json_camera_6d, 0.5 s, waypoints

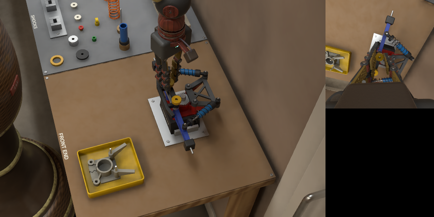R 17 -79 1336, -2 58 81, 80 -48 36, 23. Camera 1191, 2 -58 -82
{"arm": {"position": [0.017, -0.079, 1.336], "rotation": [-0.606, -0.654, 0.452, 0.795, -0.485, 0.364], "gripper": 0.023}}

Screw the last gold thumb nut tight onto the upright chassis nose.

{"arm": {"position": [0.016, -0.078, 1.336], "rotation": [0.413, -0.737, 0.535, 0.911, 0.350, -0.221], "gripper": 0.013}}
